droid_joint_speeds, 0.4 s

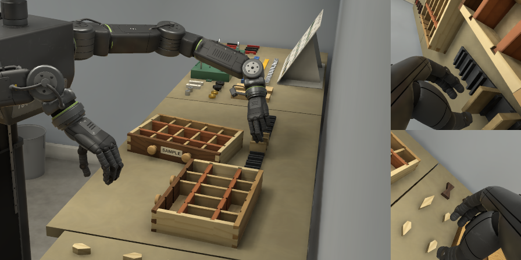R joints 104 68 -95 114 78 -64 34, 523 -254 218, 0 0 -100, 96 27 0, 39, tips 13 14 104, 18 65 106, 3 65 105, -10 65 103, -23 67 91. L joints 83 68 -98 64 134 -55 -102, 567 452 64, 33 10 -94, -27 96 0, 27, tips 12 -20 105, 20 -59 105, 6 -59 105, -8 -34 55, -18 -33 50. Torso joints 729. Base. Camera 1162 -1037 720, -45 81 -38, 87 50 4

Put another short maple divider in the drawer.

[0.00, 0.00, 0.00, 0.00, 0.00, 0.00, 0.00, 0.52, 0.000, 0.000, 0.000, 0.000, 0.000, 0.000, 0.000, 0.000, 0.000, 0.000, 0.000, 0.000, 0.000, 0.000, 0.000, -0.04, -0.02, 0.01, -0.03, 0.03, 0.01, -0.03, 0.75, 0.000, -0.011, 0.000, 0.000, 0.013, 0.000, 0.000, 0.013, 0.000, 0.000, 0.000, 0.000, 0.000, 0.000, 0.000, 0.000, 0.000, 0.000, 0.000]
